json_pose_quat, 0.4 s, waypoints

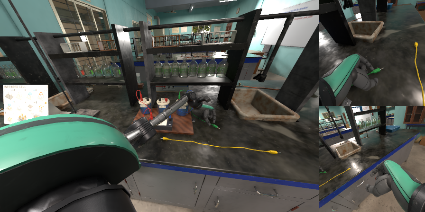R 430 -306 225, 20 68 -71, 96 -28 1, 16, tips 15 25 124, 15 69 126, 7 44 74, -10 40 66, -21 39 59. L 645 251 35, -9 -46 -88, -98 18 0, 16, tips 15 -25 124, 15 -69 126, 6 -44 74, -10 -40 66, -22 -39 60. Base. Head 49 29. Camera 96 68 485, 53 66 -53, 75 -66 -6
{"right": {"position": [0.430, -0.306, 0.225], "rotation": [0.227, -0.737, -0.557, -0.309], "gripper": 0.016, "thumb": [0.015, 0.025, 0.124], "index": [0.015, 0.069, 0.126], "middle": [0.007, 0.044, 0.074], "ring": [-0.010, 0.040, 0.066], "little": [-0.021, 0.039, 0.059]}, "left": {"position": [0.645, 0.251, 0.035], "rotation": [0.186, 0.621, -0.746, 0.153], "gripper": 0.016, "thumb": [0.015, -0.025, 0.124], "index": [0.015, -0.069, 0.126], "middle": [0.006, -0.044, 0.074], "ring": [-0.010, -0.040, 0.066], "little": [-0.022, -0.039, 0.060]}, "base": [0.000, 0.000, 0.000], "head": [0.854, 0.507]}

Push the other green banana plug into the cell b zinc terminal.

{"right": {"position": [0.429, -0.306, 0.225], "index": [0.015, 0.068, 0.125], "ring": [-0.010, 0.040, 0.067], "little": [-0.021, 0.040, 0.059]}, "left": {"position": [0.652, 0.245, 0.029], "thumb": [0.016, -0.025, 0.124], "index": [0.016, -0.068, 0.126], "ring": [-0.010, -0.041, 0.066], "little": [-0.022, -0.039, 0.059]}, "base": [0.000, 0.000, -0.001]}
